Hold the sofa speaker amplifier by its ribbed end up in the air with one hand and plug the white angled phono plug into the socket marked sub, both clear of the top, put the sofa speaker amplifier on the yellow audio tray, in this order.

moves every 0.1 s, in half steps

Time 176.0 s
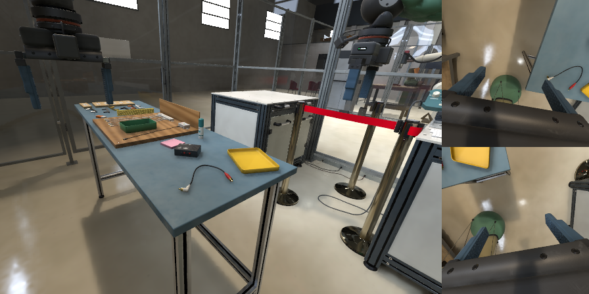C521 R593513386500600500576500565110e705458325 L429520350500600500576500565110e387479231

R501498497500500500474 L500498496
R502506495501498502500
R503520494503496505500
R507544492507494512500 L501496497
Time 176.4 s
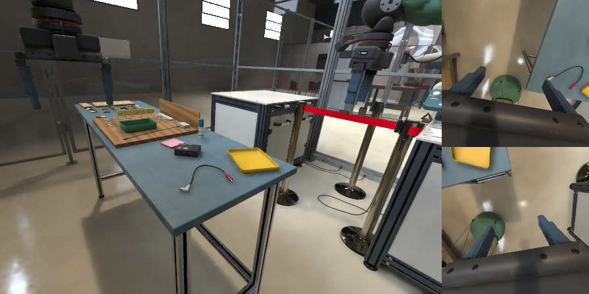C521 R594516386497600501575501566084e706459324 L429520350500600500576500565110e387479230

R510570490508490518500
R516590487512488521500
R516598487513486523500
R508600489511486519500
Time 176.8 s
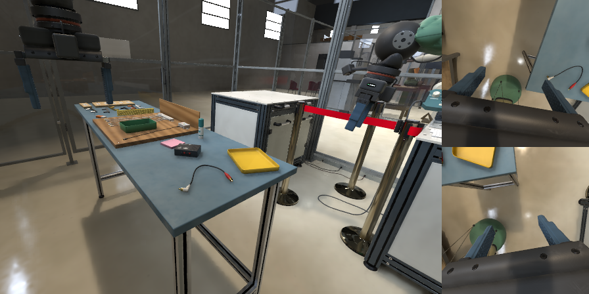C521 R596535384482598507568507573084e711457315 L429519349500600500576500565110e387479230

R496598493510486515500
R471590505510486510500
R442568519509486509500 L499498498500500500460
R416544530508486507500 L504502498500502500460
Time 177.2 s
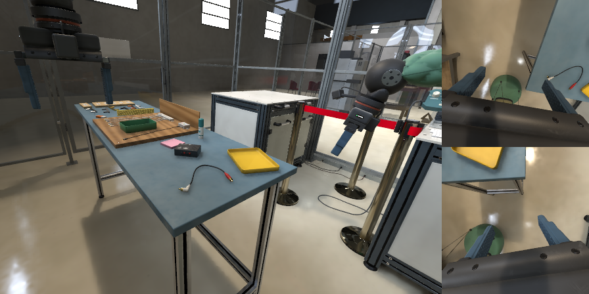C521 R588553387474596511560507580084e711464320 L429520350500600500576500565108e387479231

R403518535507488505500 L513508502500506500460
R399502536507488505500 L529518507500512500460
R398498538507486505500 L543528513500518500460
R399498537506486503500 L554538516502524499460
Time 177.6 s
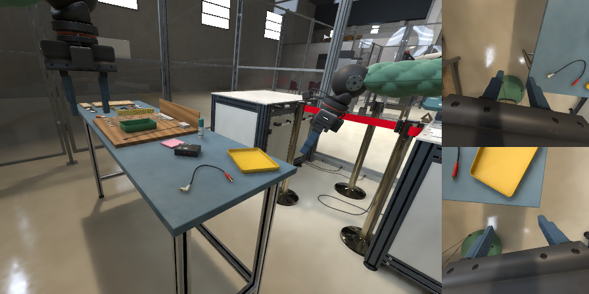C521 R568554395470595513552505585084e703487338 L436525352500600499582500557034e388482234

R399498537506486503500 L557540516502526499471
R399498537506486503500 L558542518500526500500e523522546
R399498537505486502500e397644575 L558542518500526500500e525522550
R399498536505486502500e387626569 L561542519500526500500e527524549
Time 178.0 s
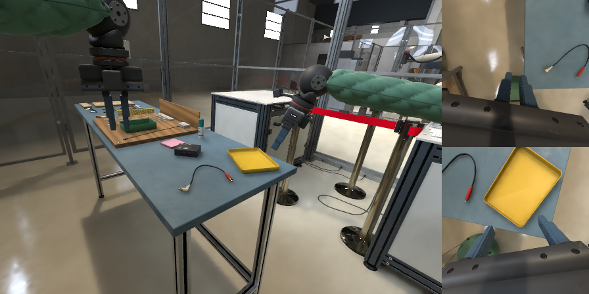C521 R547555404467594512543503590084e687517354 L448534357500600500592500540016e392486241

R397496536507486501500e380608564 L561544519502528499500
R399500537504486500500e381590557 L558542518502526499500
R397498536504486500500 L560542517500526500500
R399498536503486501500 L561542519500526500500
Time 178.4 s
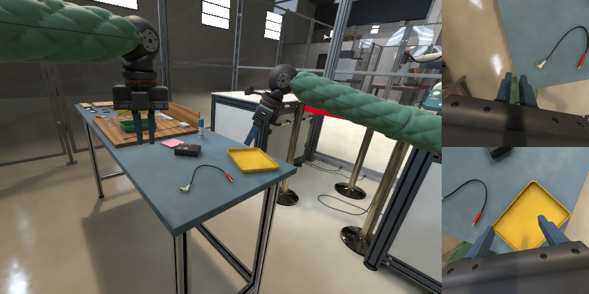C521 R529555411466593511535501594084e663535366 L458543361500600500597500524016e397490250

R401498536503486501500 L559542520502526499500
R401498536504486503500 L561542519502526499500
R400498535504486503500 L558542518501526502500
R401498536503486505500 L558546518500526500500e537530546
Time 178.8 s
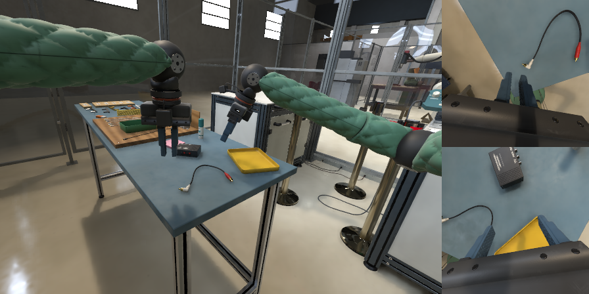C521 R508556419464593509525500597084e641543373 L471552365500600500600500506016e403496258

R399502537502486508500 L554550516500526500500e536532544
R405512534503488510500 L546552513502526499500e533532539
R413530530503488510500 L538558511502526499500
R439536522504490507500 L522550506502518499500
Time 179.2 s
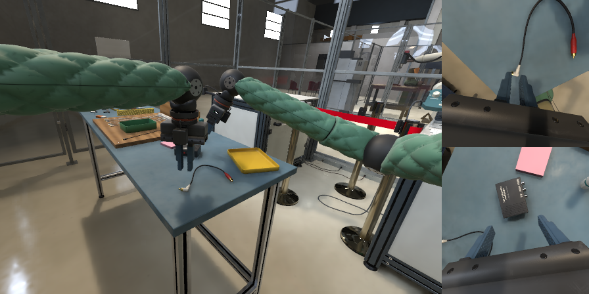C521 R488559426458591506515501599084e622548376 L480564369500600500599500487016e408501264

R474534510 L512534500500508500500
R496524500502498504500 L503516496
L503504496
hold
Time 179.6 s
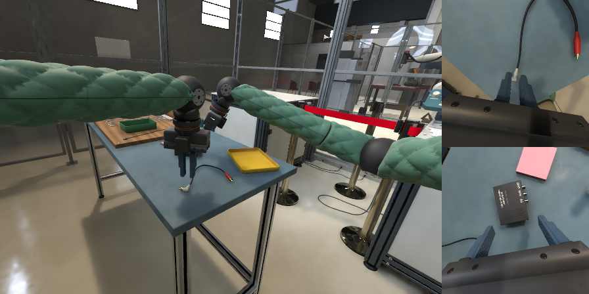C521 R485565428456590505512500599084e620551375 L482569369500600500599500484016e409504265

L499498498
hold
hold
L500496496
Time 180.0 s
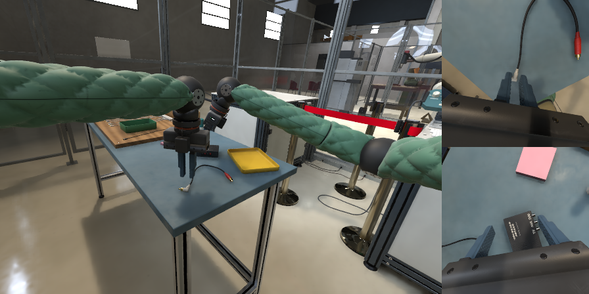C521 R485565428456590505512500599084e620551375 L481569369500600500599500484016e409504265

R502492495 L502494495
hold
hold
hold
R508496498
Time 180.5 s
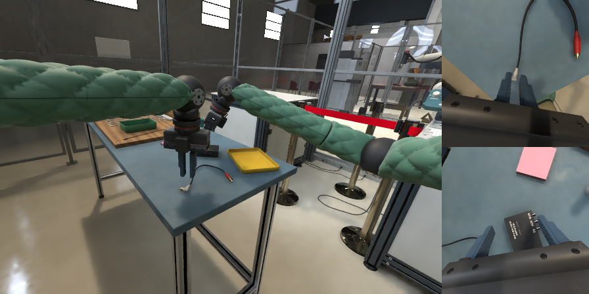C521 R485564428456590506512500599084e620550375 L482569369500600500599500484016e409504265

R522496499500498500500
R544496501500494500500
R558496502499490498500
R565496503499488498500
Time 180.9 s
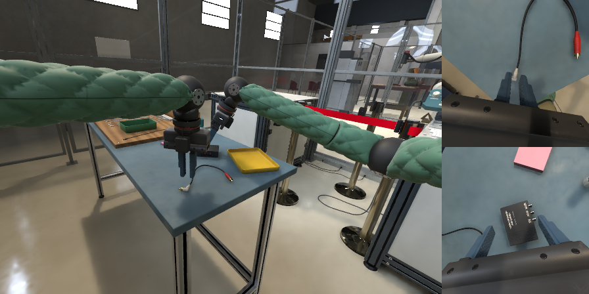C521 R491564428456590504510500600084e627549374 L482569369500600500599500484016e409504265

R565496503500488500500e544490492
R551498501e533492493
R532500500e516496496
hold
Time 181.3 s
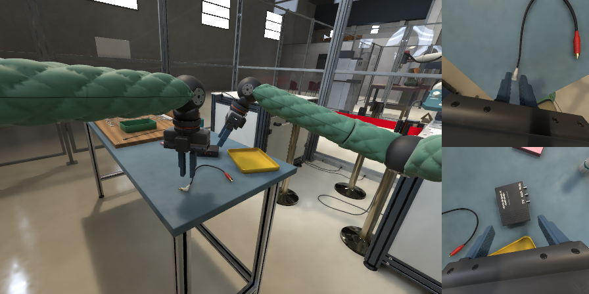C521 R503564429456590502504500600084e636547373 L482569369500600500599500484016e409504265

L498496496
hold
hold
R498502496 L503502496500502500500
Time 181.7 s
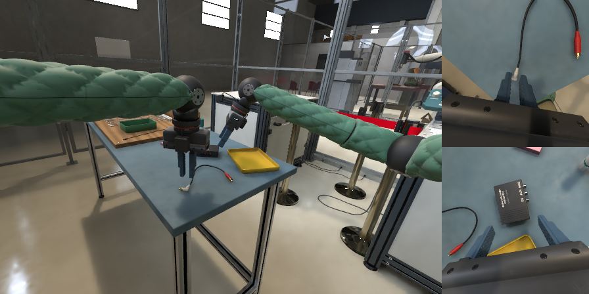C521 R504565429456590501504500600084e637547373 L481569369500600500599500484016e409504265

R494512497 L504510495
R488524495 L503520494
R485530497502500499500 L503524494503502501500
R482532496 L502526495
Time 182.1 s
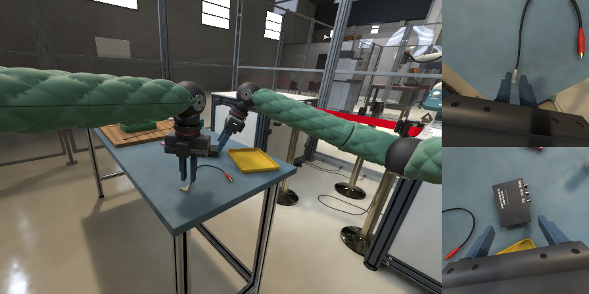C521 R502569429456590501504500600084e636549372 L482572368500600500598500483016e409506265

R483528498 L501522497
R487522498 L499516498
R492514498 L501510497
R494510497 L501506497
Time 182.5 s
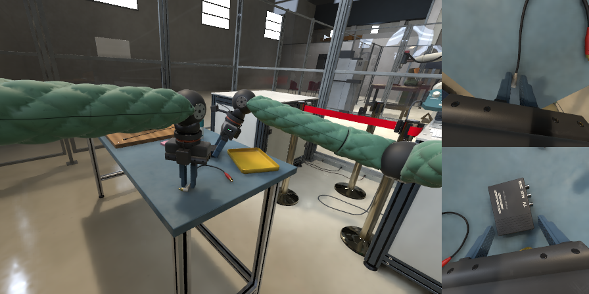C521 R499575429457590502504500600084e633551372 L482577368500600501598500482016e409509265

R496504497 L501504497
hold
hold
R498496496500500500460 L499496498500500500484
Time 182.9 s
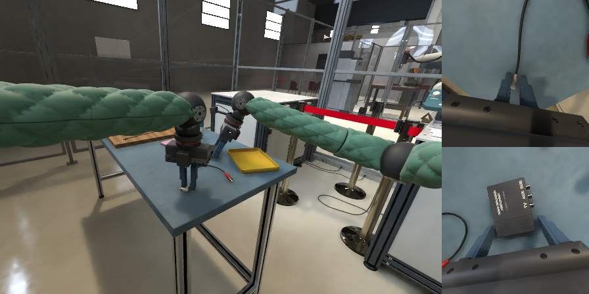C521 R498576429457590502504500600084e633552372 L482578368500600501598500482016e409509265

R498496496500500500460
R501496497500500500460
R501496497500500500460
R501496497500500500460
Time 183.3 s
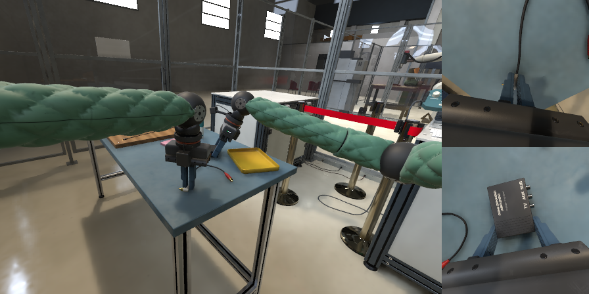C521 R498576429457590502504500600065e633552372 L482578368500600500598500482008e409509265

R499496498500500500490 L500496496
R499496498500500500490
R501496497500500500490
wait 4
R501490497 L501490497
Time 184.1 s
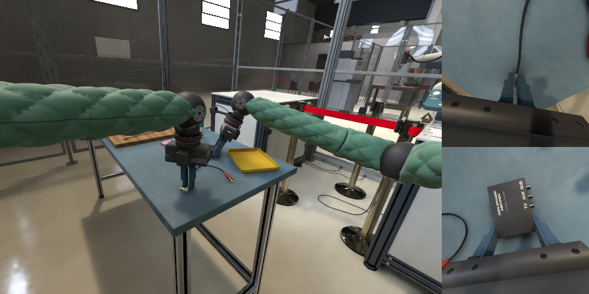C521 R498576429457590502503500600065e633552372 L482578368500600500598500482008e409509265

R500480496 L500482500500498500500
R506456485500502500500 L498466505500490500500
R515436473501506502500 L498452513500480500500
R522424461501510502500 L497444520498470501500e522478524
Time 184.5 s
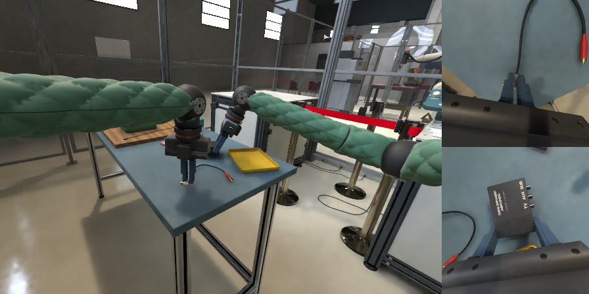C521 R499572428457590502505500600065e635550372 L482574369500600500599500486008e410507266

R528430452500512500500 L497442524497464499500e524476528
R529446445500512500500e527488499 L497448531499464498500
R532462439500512500500e534492495 L497458536499462498500
R530466435500512500500e535488490 L499460539500464500500
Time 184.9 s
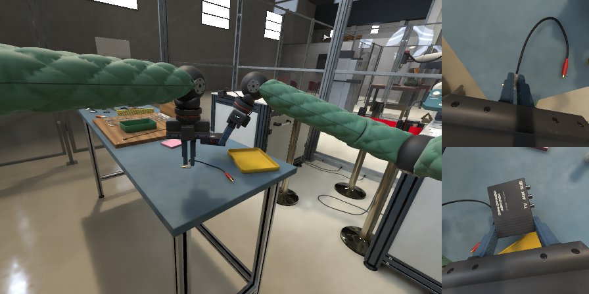C521 R506559417457590507514499599065e643545371 L481562377501600499599499514008e413501270

R532478430500512500500e539492488 L502470540498464501500
R531484428500512500500 L504476544500464500500
R531488428498512501500 L507480546500462500500
R527488428498512501500 L512486546500464500500
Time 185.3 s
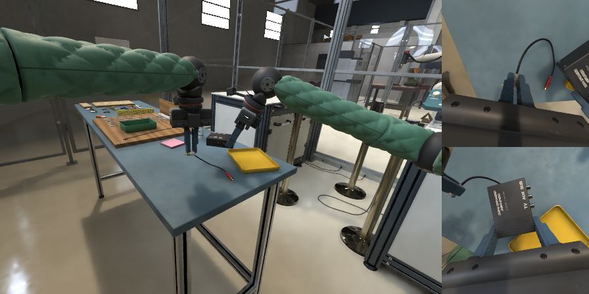C521 R512556403458590511523499597065e653542368 L482558386501600498592500540008e420499276

R524488427500512500500 L516488546499464498500
R518488429500512500500 L522490547499464498500
R511488432500512500500 L529490544500464500500
R508486436500516500500 L538490543500464500500
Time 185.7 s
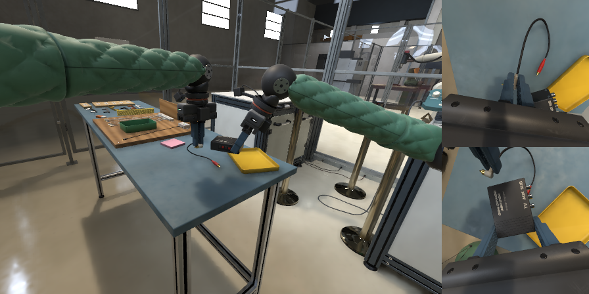C521 R516555390459590514531499595065e658541366 L486556395503600497580500559008e429499283

R505486443500516500500 L542490539500464500500e567504543
R501486452498514501500 L546490534501462497500e564504542
R499490462498508501500e494504501 L545488528502464499500e561502537
R501494477500504500500e494510501 L547490520502462499500e557506533
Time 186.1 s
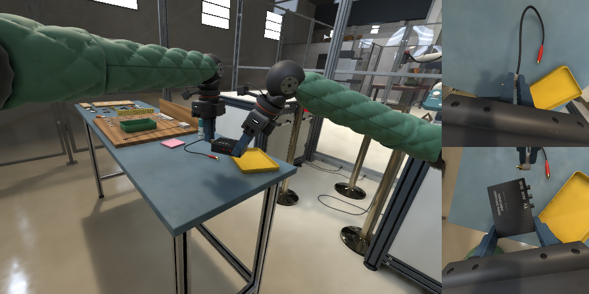C521 R517553379461590518541500591065e658540366 L496554404504600497559500580008e440498290

Re494512501 L549490510500464500500e549506526
L548488496501472497500
L541488487501484497500
R498494496 L521490484
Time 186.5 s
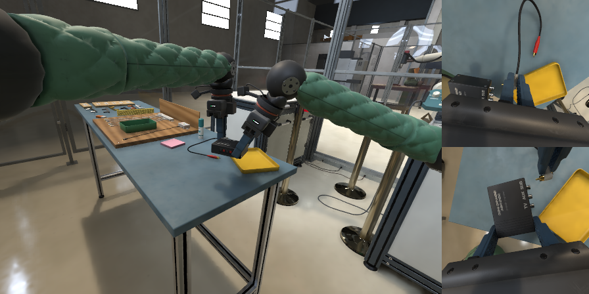C521 R517553378461590518541500591065e657541367 L505553405506600499542499591008e444498292

L506494485500498500500
L499496489
hold
hold
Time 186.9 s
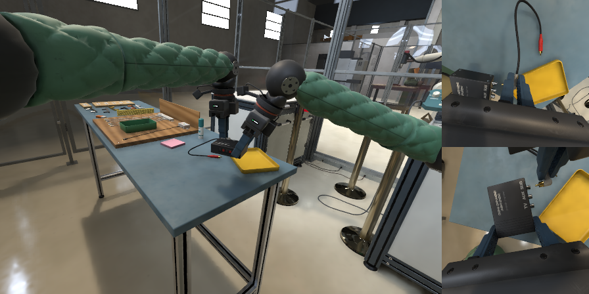C521 R517553378461590518541500591065e657541367 L506553403506600499542499591008e443497291

hold
hold
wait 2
R497496495 L498496496
hold
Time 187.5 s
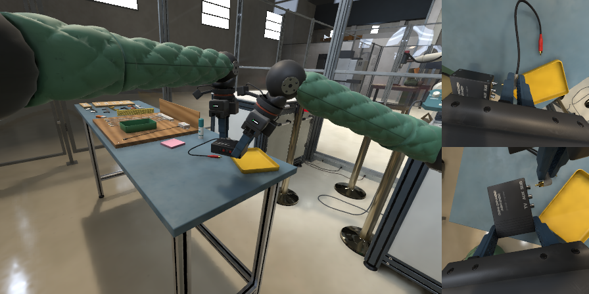C521 R516553378461590518541500591065e657541367 L506553403506600498542499591008e443497291

hold
hold
L499496494
L498496492500498500500
L497498490
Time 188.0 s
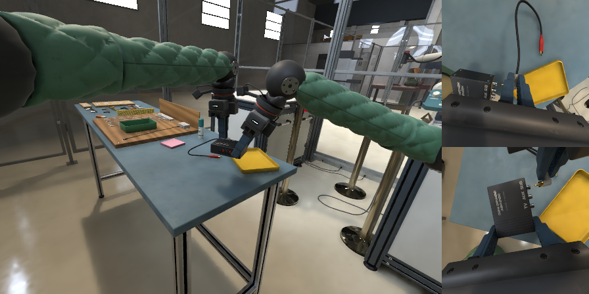C521 R516553378461590518541500591065e657541367 L506553402506600498541499591008e442497291

L499498489
L498498488
L498496488
L496496489
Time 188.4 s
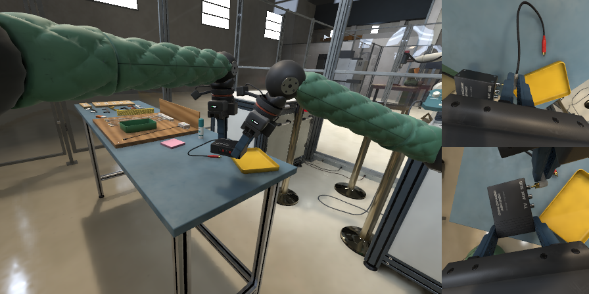C521 R516553378461590518541500591065e657541367 L505553401506600498541499591008e440498290

L496496489
L497496490
L497498490
hold
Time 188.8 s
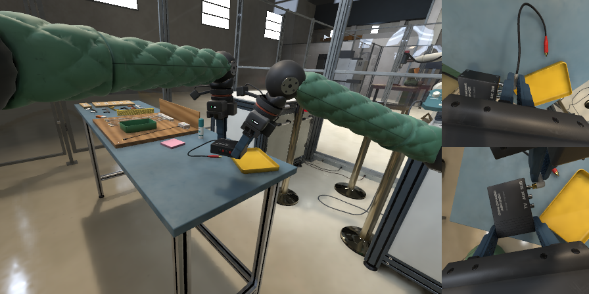C521 R516553378461590517541500591065e657541367 L505553399506600499541499591008e439498289

hold
hold
L499496494
L497496490
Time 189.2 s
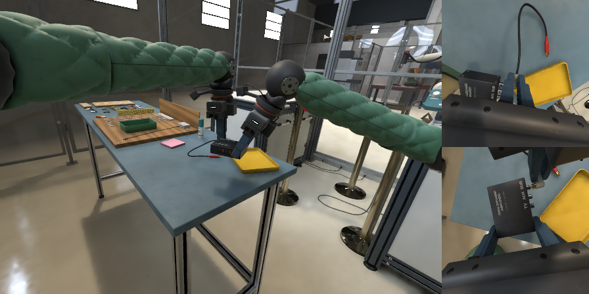C521 R516553378461590517540500591065e657541367 L504553399506600499541499591008e438498289

L495496487
L494496485
L494496485
L493498483
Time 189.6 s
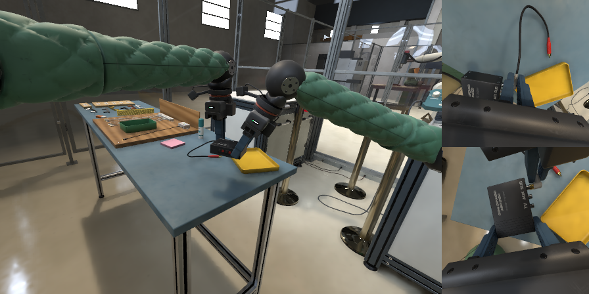C521 R516553377460590516539500592065e657541367 L503553397506600499540498592008e436498288

L493498483
L492498482
L492496482
L491496480e505500504
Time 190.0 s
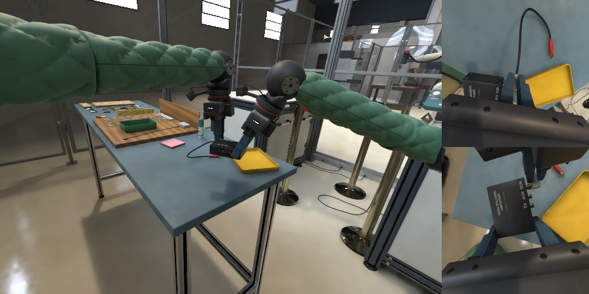C521 R516553376460590515537501593065e657541367 L502553396506600500540498592008e434498286

Re496502500 L492496482
L493496483
hold
L497500486
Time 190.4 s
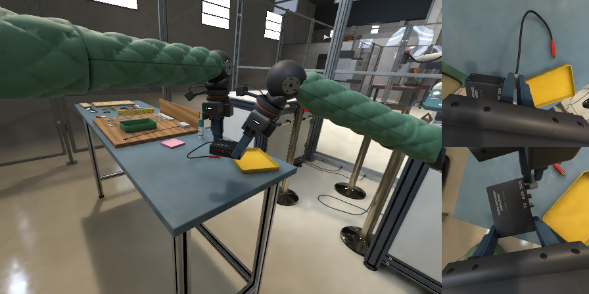C521 R516553376459590515537501593065e657541367 L502553395506600500540497592008e433497285

hold
hold
L499498494
L501496497
L504496503
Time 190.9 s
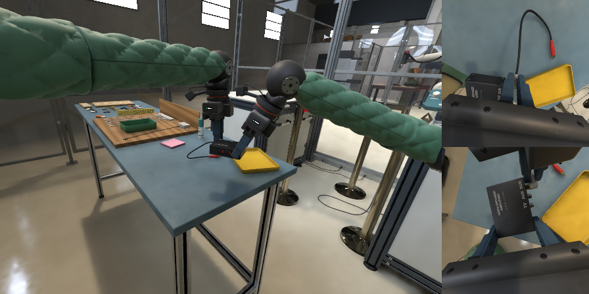C521 R516553377460590515538501593065e657541367 L502553395506600500540498592008e434497286

L506496506
L507498508
L506498506
L502496504
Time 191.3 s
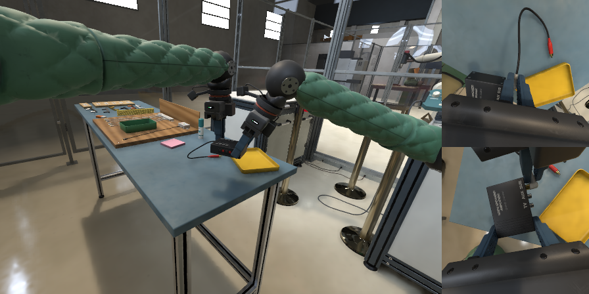C521 R516553378461590518541500591065e657541367 L503553397506600498541499591008e437497288

hold
hold
hold
L501498497
L500498496500500500510
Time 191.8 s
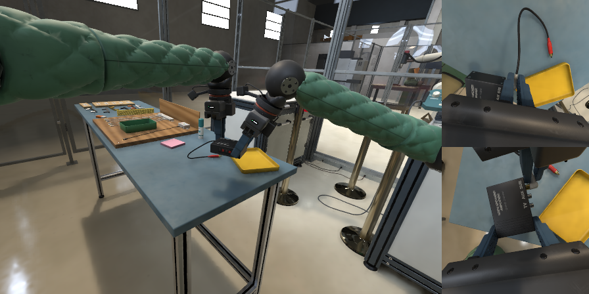C521 R516553378461590518542500591065e657541367 L503553398506600498541499591008e437497288

L500498496500500500506
hold
hold
L500494496
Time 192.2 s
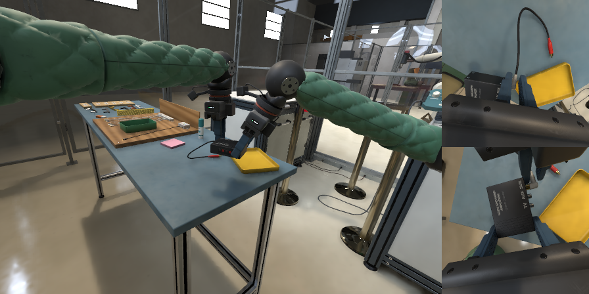C521 R516553378461590518541500591065e657541367 L503553397506600498541500591014e437497288

L498490496
L499486498
L499478498
L498468496
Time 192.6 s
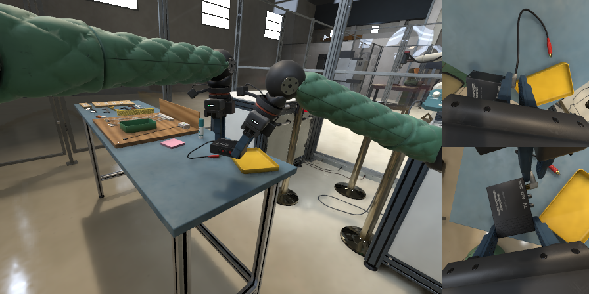C521 R516553378461590518541500591065e657541367 L503551398506600498541500591014e437496288

L491452500
R502494499 L482442505
R508496507501502502500 L464438513
R516500521501506502500 L446442518500500500526
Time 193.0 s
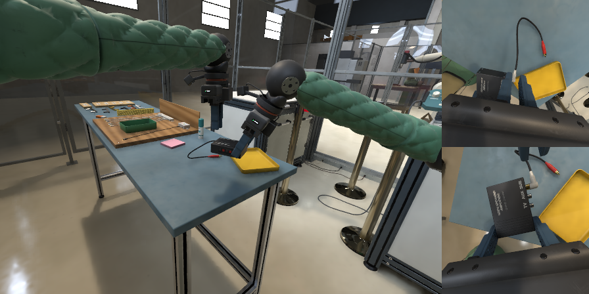C521 R517553379461590518542500591065e658541366 L499541399506600498541500591014e437491288

R527504536500516500500 L449456519
R532504546500528500500 L461470512
R538504552500538500500 L481482506
R540506556502540499500 L493490499
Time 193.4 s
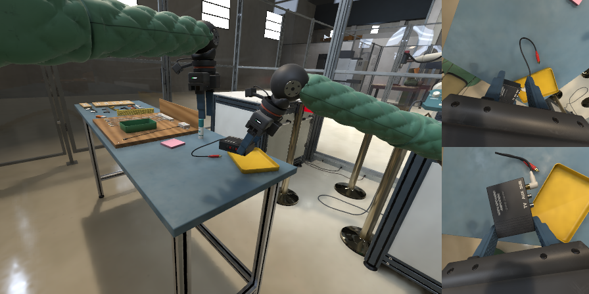C521 R523554388464590524557500582065e663538364 L491534403506600498541500591040e437489287

R542508555502540499500
R541510553503540501500
R538516552501540502500
R536524549500540500500
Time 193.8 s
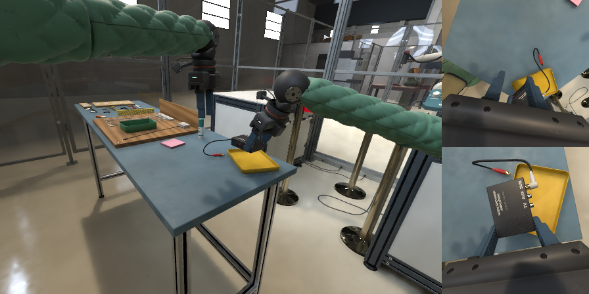C521 R531557398472590533576500565065e668537363 L491534403506600498541500591040e437489287

R530534538500538500500
R522540527502536499500
R511536512502528499500 L498496496
R503522501503518501500 Le516502509
